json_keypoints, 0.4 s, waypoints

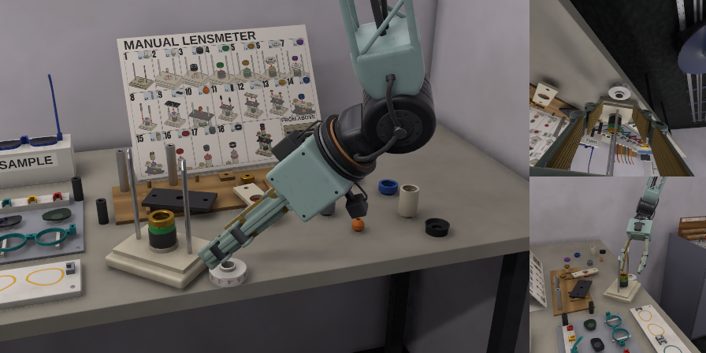R 694 201 67, -28 65 -71, -92 -39 1, 73. Base. Camera 194 -435 547, 61 67 -42, 74 -68 -1
{"arm": {"points": [727.1, 122.9, 152.1, 736.4, 218.7, 66.8, 650.8, 182.3, 67.3]}, "base": [0.0, 0.0, 0.000]}

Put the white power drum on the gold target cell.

{"arm": {"points": [726.5, 121.4, 115.3, 736.7, 217.8, 30.7, 650.9, 182.1, 30.7]}}
